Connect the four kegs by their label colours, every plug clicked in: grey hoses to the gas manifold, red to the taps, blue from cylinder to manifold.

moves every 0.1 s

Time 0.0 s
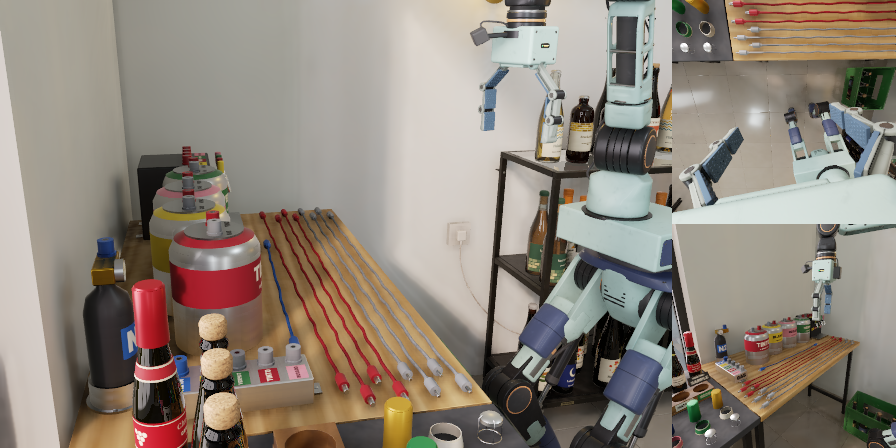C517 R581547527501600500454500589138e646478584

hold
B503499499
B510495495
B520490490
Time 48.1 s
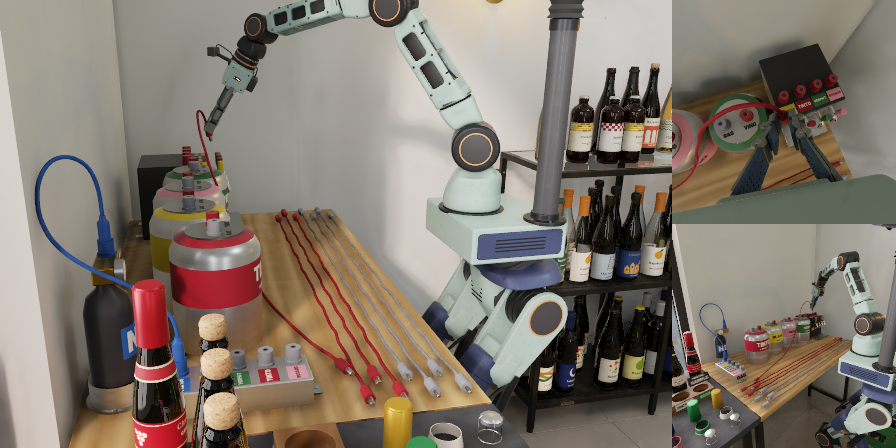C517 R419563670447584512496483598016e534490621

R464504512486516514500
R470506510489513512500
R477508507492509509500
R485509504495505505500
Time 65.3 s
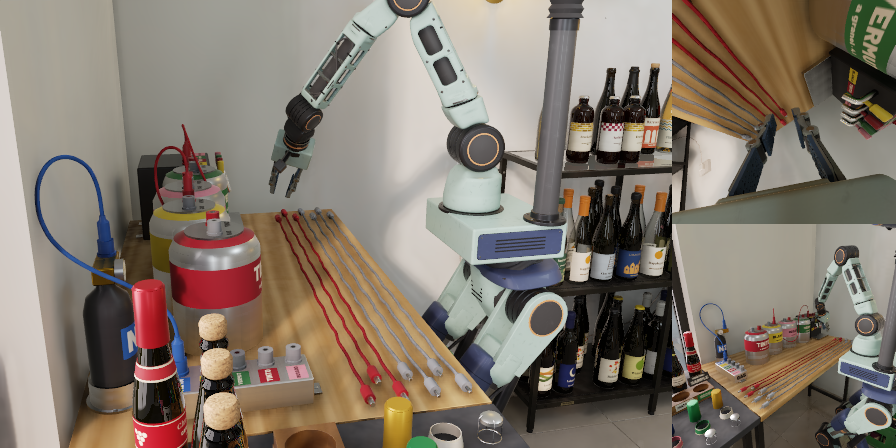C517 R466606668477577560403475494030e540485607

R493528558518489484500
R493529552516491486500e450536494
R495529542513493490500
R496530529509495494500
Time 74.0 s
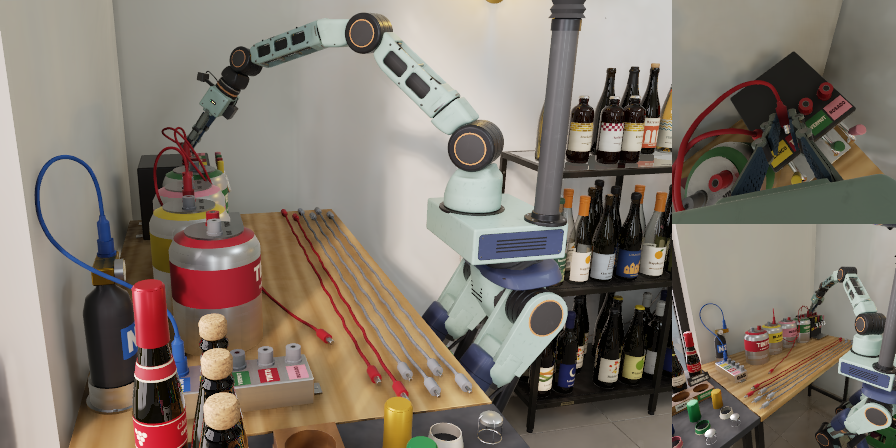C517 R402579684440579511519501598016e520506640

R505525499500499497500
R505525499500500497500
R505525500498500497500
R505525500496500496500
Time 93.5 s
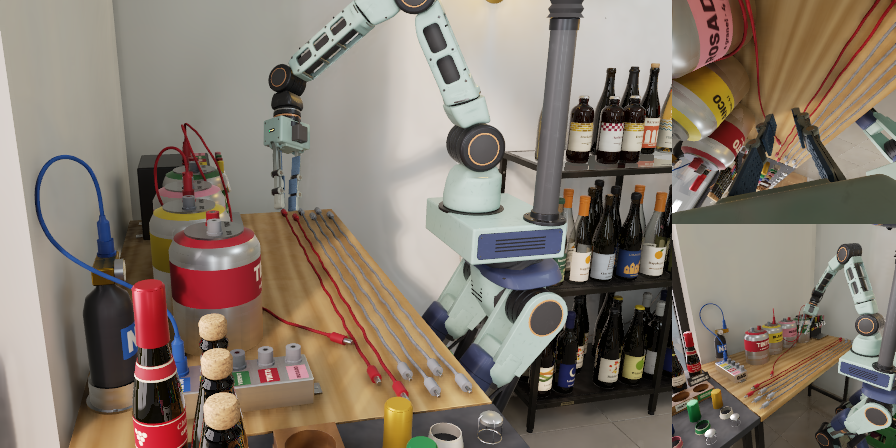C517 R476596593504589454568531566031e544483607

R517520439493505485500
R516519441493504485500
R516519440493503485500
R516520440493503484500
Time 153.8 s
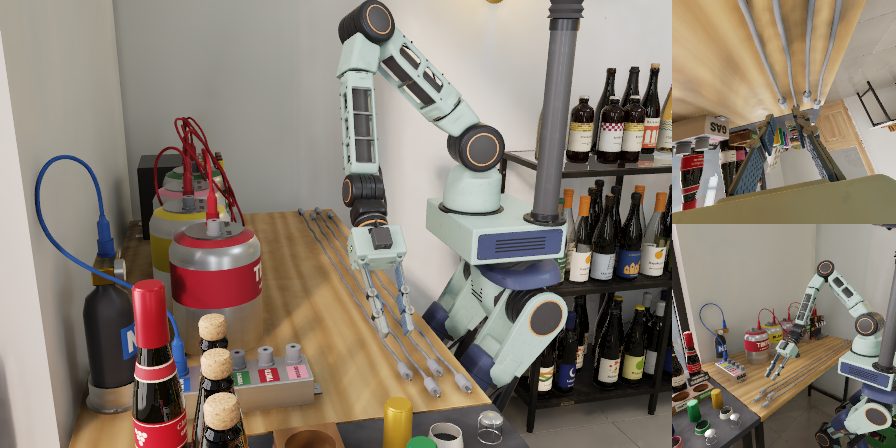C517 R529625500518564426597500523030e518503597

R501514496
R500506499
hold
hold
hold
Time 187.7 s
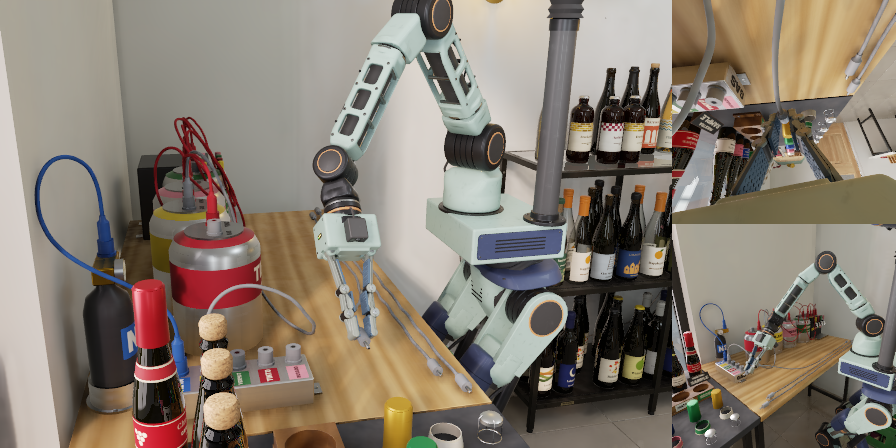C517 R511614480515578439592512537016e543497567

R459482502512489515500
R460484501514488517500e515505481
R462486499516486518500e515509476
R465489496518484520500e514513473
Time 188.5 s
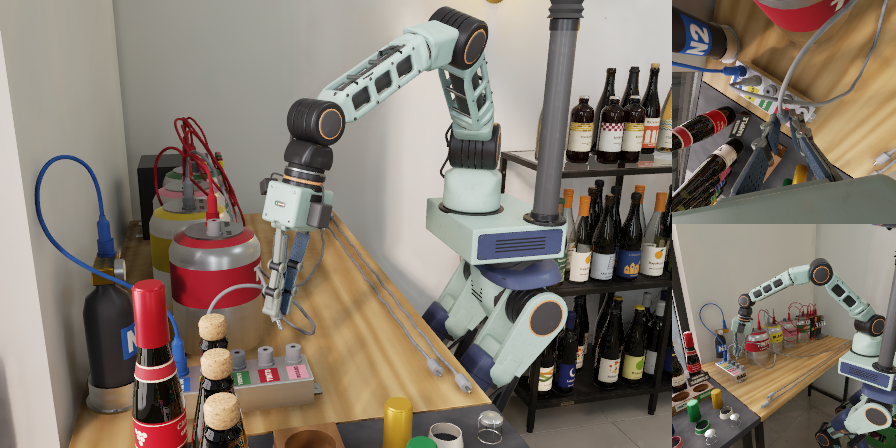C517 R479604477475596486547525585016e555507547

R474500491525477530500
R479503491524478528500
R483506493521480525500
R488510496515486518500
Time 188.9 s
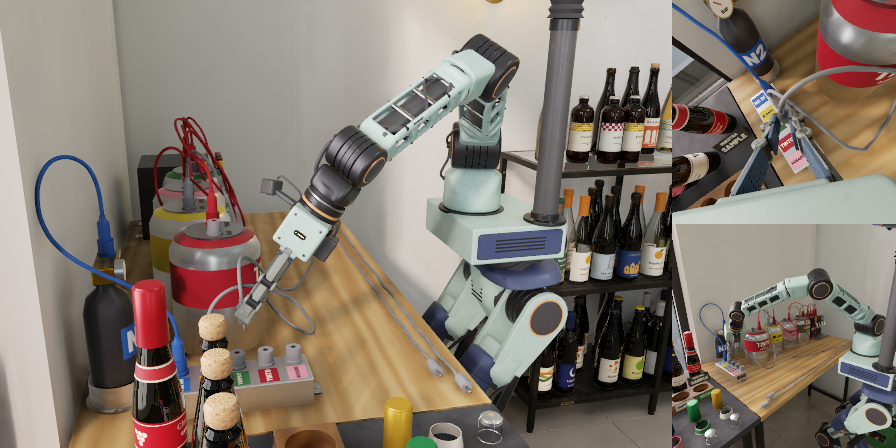C517 R470604474441581503512506599016e566519534

R492511498509492511500
R495510500505496505500
R498508501
hold
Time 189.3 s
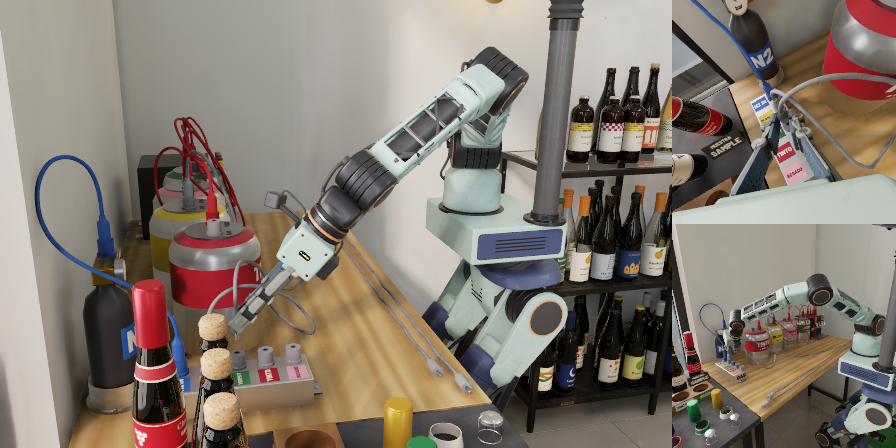C517 R468608473436576504507500600016e570524531

hold
hold
R500506500
R500512500501500499500
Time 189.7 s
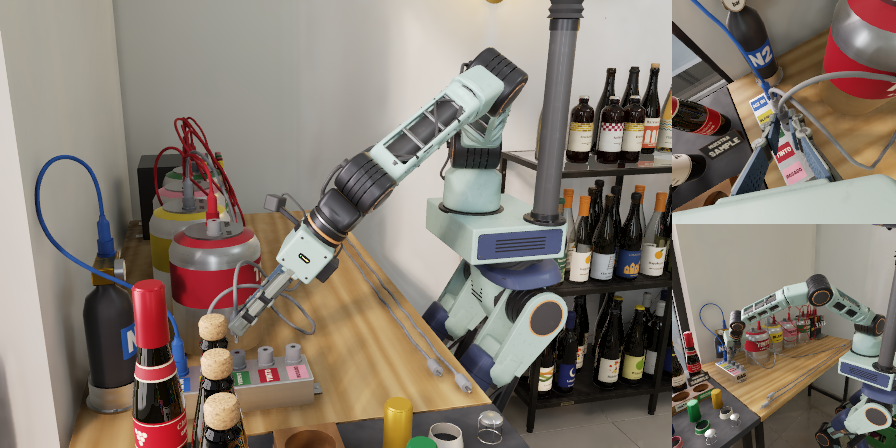C517 R468610474436577505507500600016e569525530

R500515500
R500513500
R500512501
R500512501
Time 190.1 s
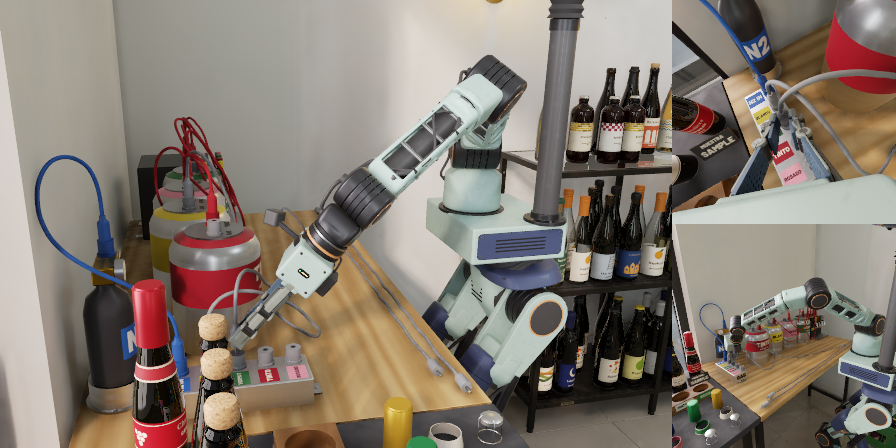C517 R468614474436577505507499600016e569528529

R501515500500500498500
R502522500500500496500
R502526500500500495500
R503531500500500494500
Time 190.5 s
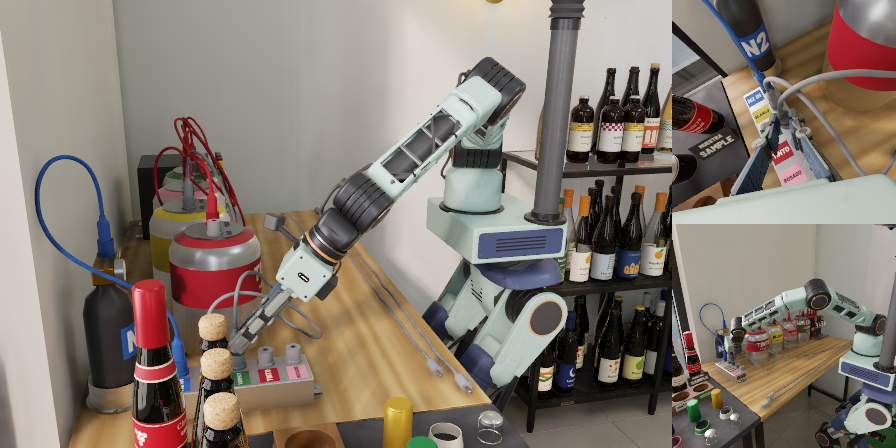C517 R468617474437577504506501600016e568529529

R503532500
hold
hold
R502514500501500497500
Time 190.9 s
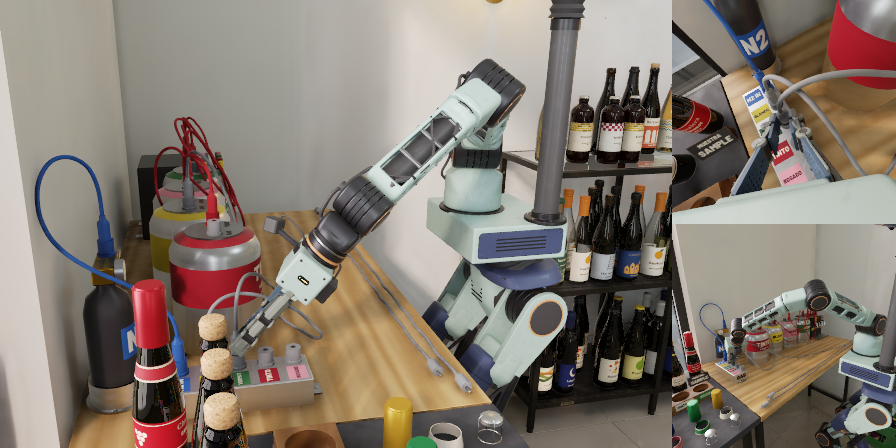C517 R468617474436577504506501600016e568530528

R500503500501500499514
R500501500501500499500
R499498500
hold
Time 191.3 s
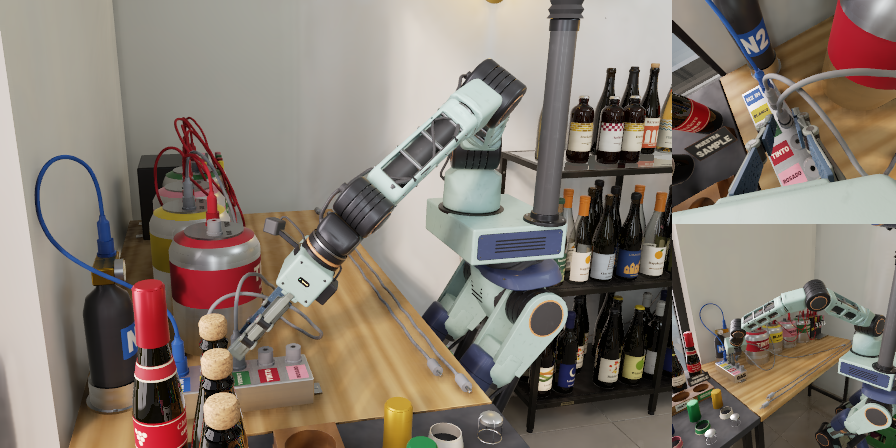C517 R468617473436577504506500600030e569529528

R500499500500500500500
hold
hold
R504498500
R510495499
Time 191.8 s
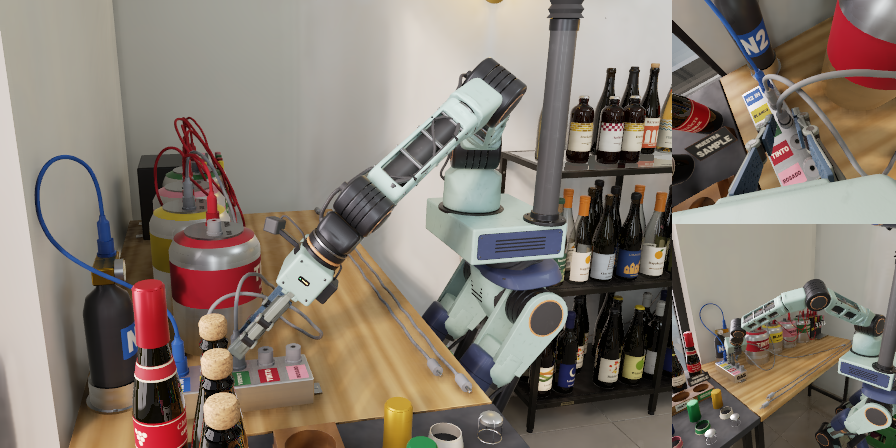C517 R468617474436577505506499600030e569529529

R519490499
R527486500501499499500
R536482504503497497500
R543478508505495494500
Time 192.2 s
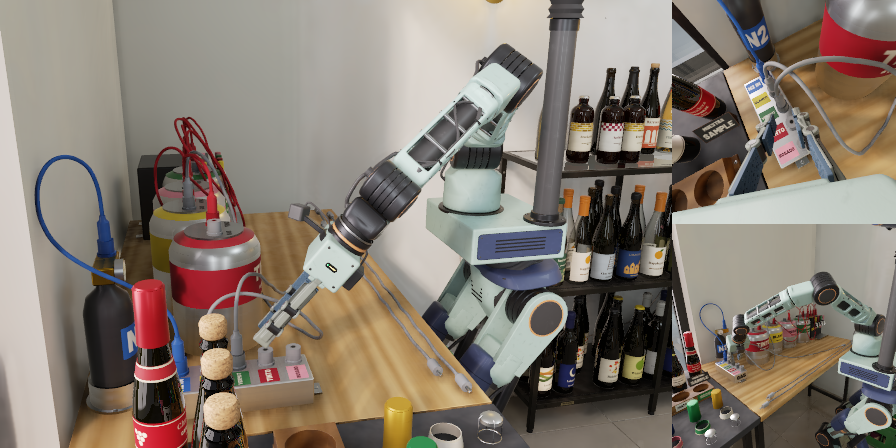C517 R480611474438578504504498600030e577522532

R548475514508493492500
R548475520510491490500
R539481530510490490500
R528487541511489489500
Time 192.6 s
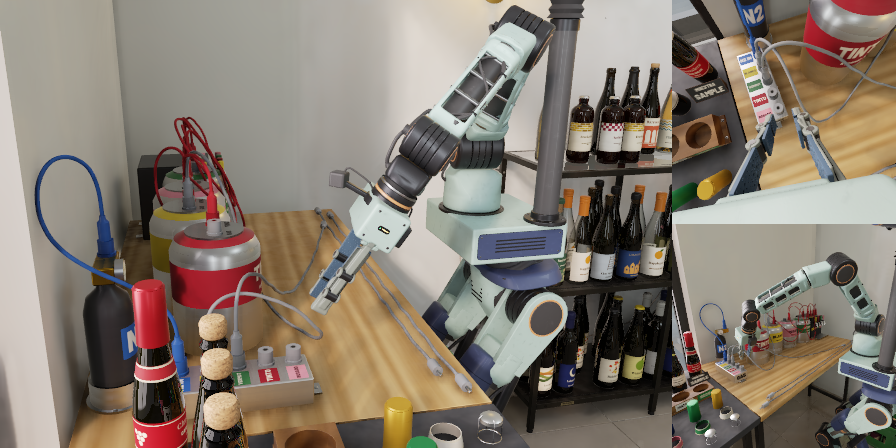C517 R500601483448585507489486598030e583505543

R514495552511490489500
R503501561511490489500
R497505566511490488500e485477530
R496505565511490488500
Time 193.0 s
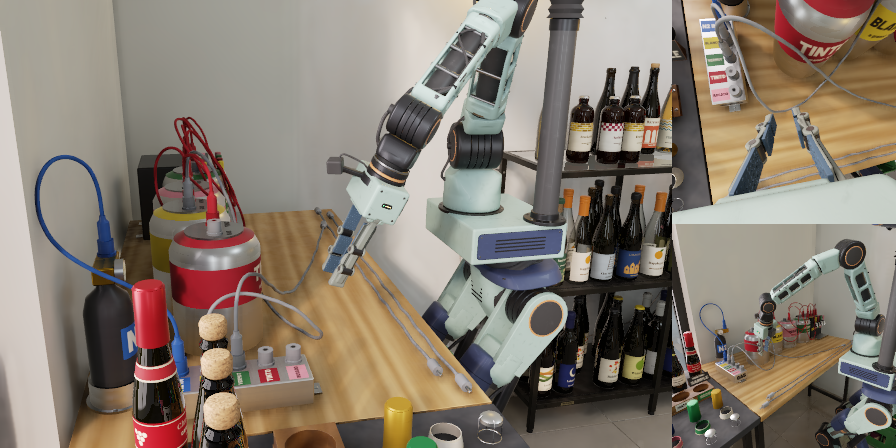C517 R503601508460591513470474592030e579492558

R495506566511490489500
R495506566511490489500
R496505565511490489500
R496505565511490489500
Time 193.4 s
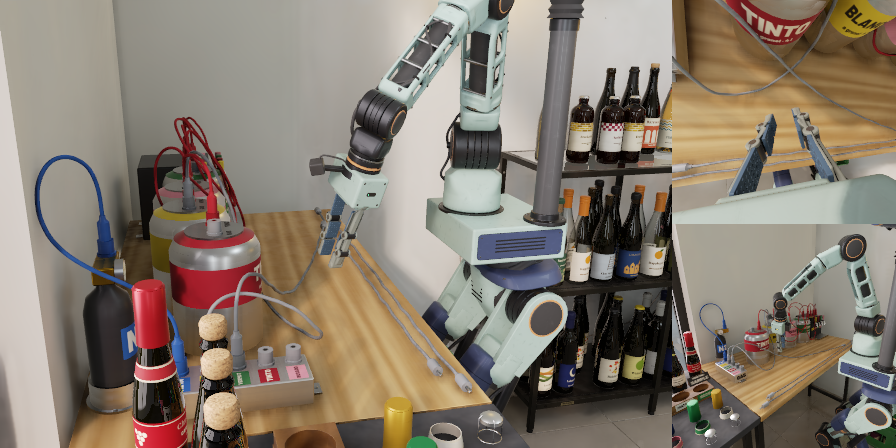C517 R501603537473594522451467581030e572485570

R496506566511490490500
R496506565511490490500
R496506564511489489500
R496506564511489489500e491499507
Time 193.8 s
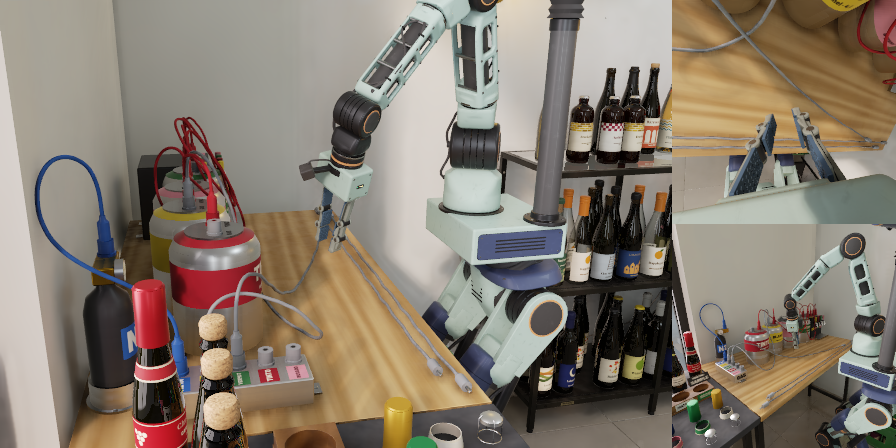C517 R499606566484593533433465565030e567483578

R497506564511490490500e491500504
R497506565511490490500e488500504
R496506566511490490500e486502502
R496506564511489490500
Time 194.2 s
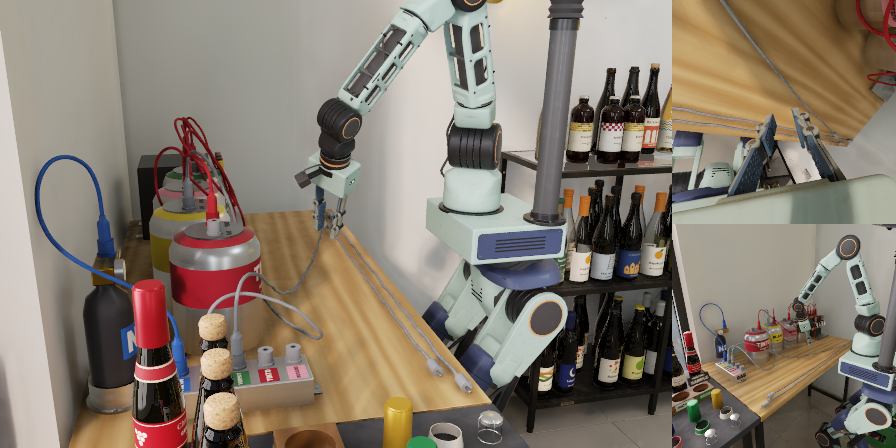C517 R498608595492589545418468548030e562483581

R497506564511489490500
R497507565511490490500
R496507564511489490500
R496506565511489490500
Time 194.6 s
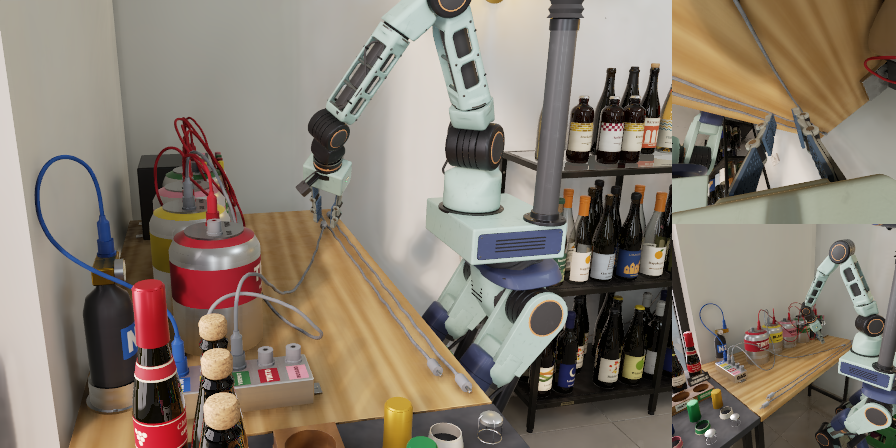C517 R497611624498582558407477529030e553485580

R497507566511489490500
R497507565511489490500e471518489
R497507564511489490500e468522488
R497507562510489491500e465525489
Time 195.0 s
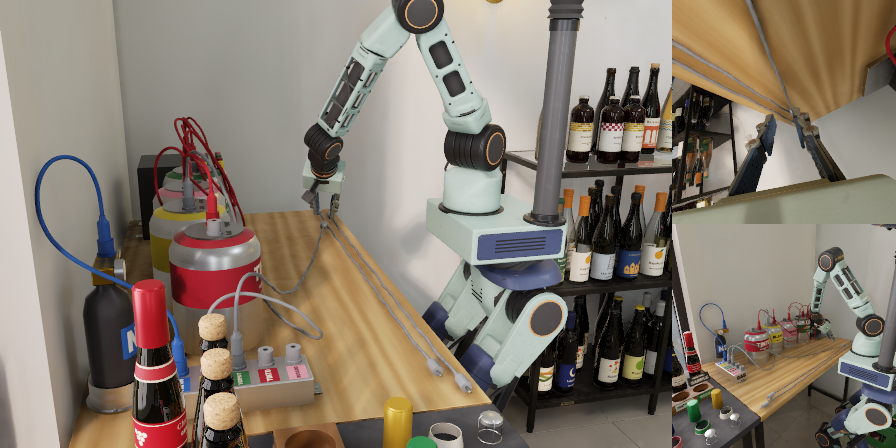C517 R496615652500572569401489511030e539493577

R497511557509490492500e462531487
R497516546507492494500e462537484
R498520531505495496500
R498523519503497498500
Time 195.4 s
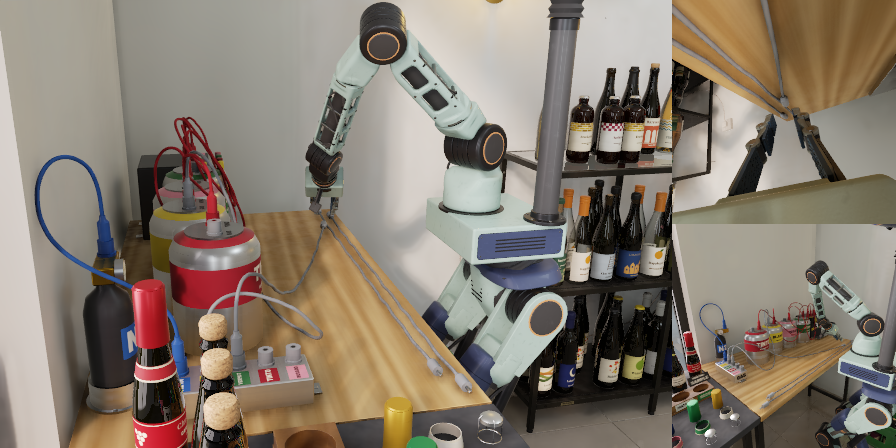C517 R495621673499565576400500499030e523507573

R497519508
R499513503
R500507500
hold
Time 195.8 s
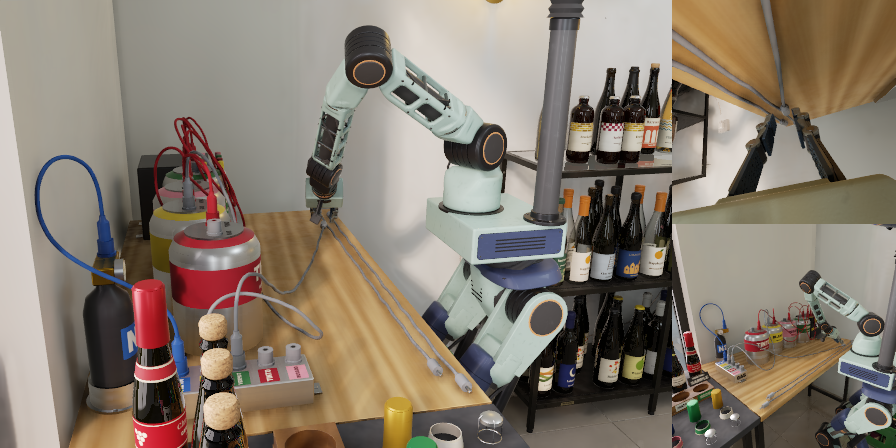C517 R495627676498564577400500498030e518516569

hold
hold
R498501509500501500497
R497502519500502500500
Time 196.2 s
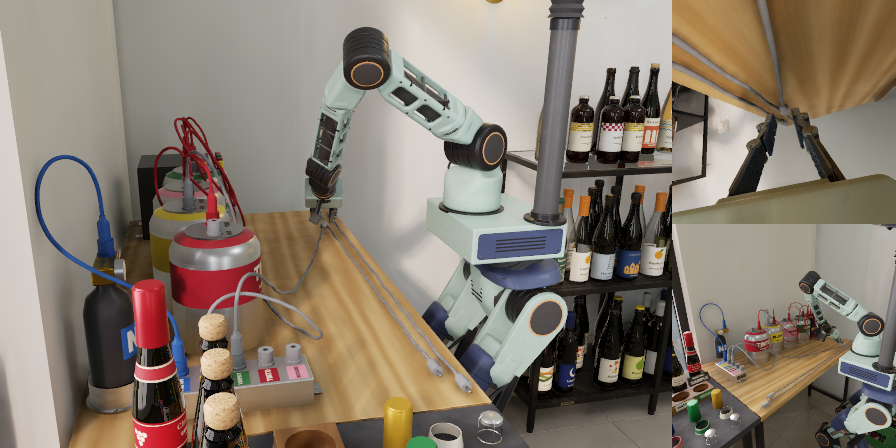C517 R494628678499564577400500499027e517517569

R496505525500503500500
R496506525
R498508519500501500500
R499509511500501500500
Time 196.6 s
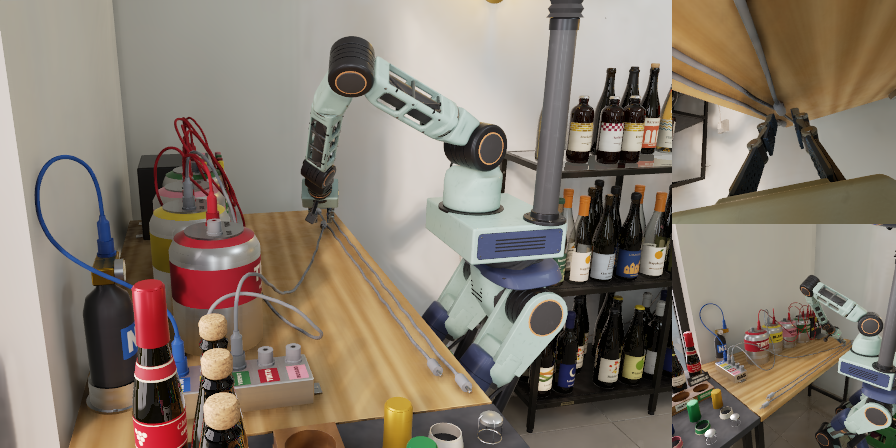C517 R493631688502564577400500502027e510521576

R493506504
R487503501
R488501500
R492502500
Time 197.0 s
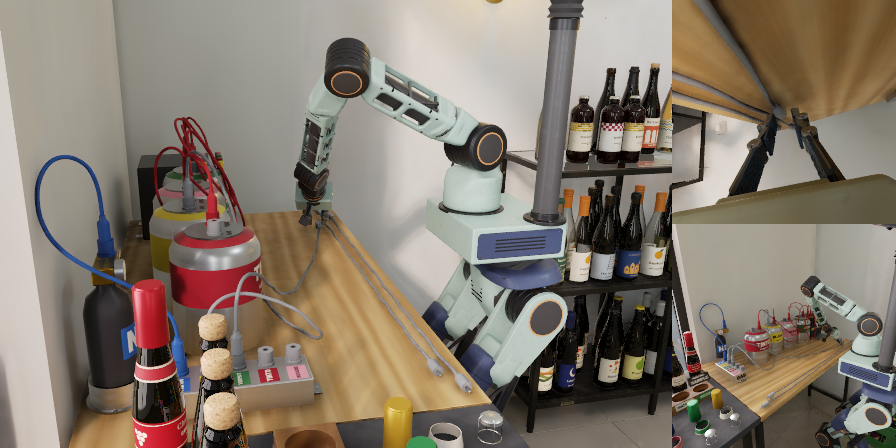C517 R489632688502564577400500502027e508522580

R496506500
R500510500
R501508500
hold
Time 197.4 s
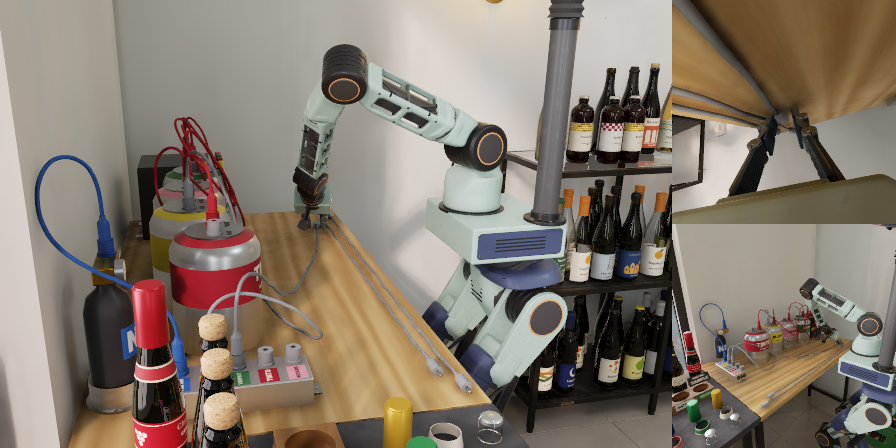C517 R488635688502563578400500502027e506525579

R500502500500500500490
R500502500500500500490
R500502500499500500490
R499502500499500500479
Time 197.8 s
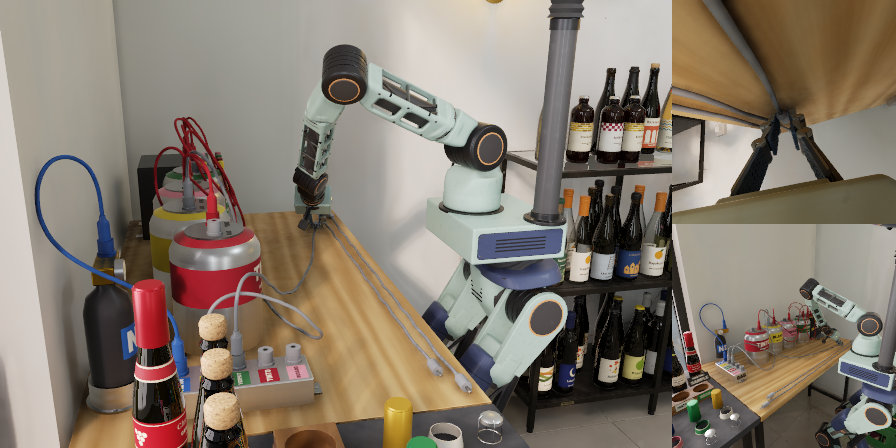C517 R488635688502563578400500502018e506525579

hold
hold
hold
hold
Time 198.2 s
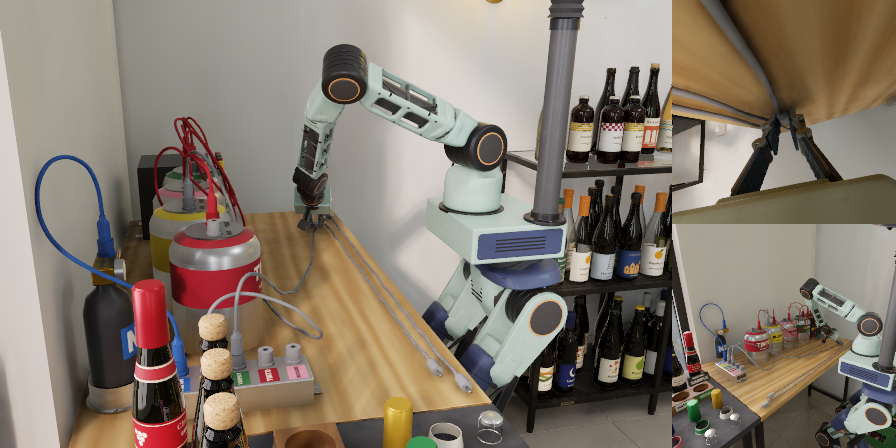C517 R488635688502563577400500503016e506525579

hold
hold
R500496500
R499489499
R498477497499501502500
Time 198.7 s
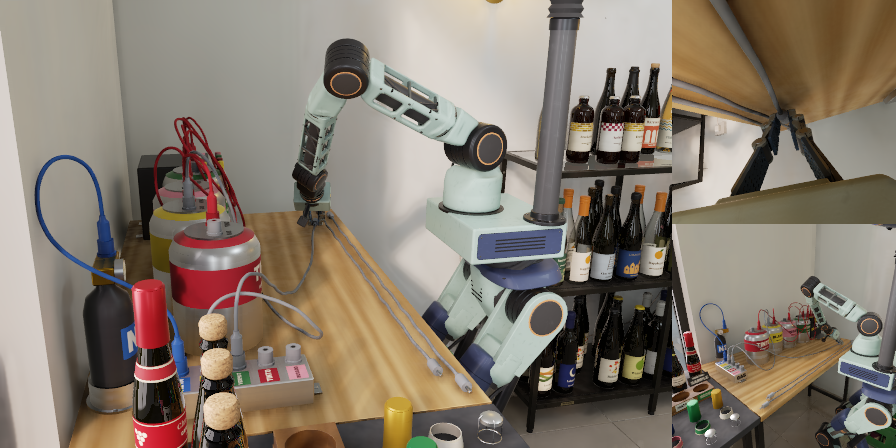C517 R488632688502564577400500502016e508522580

R495468492497503503500
R488460484493507506500
R482456476490510510500
R478454469487513513500
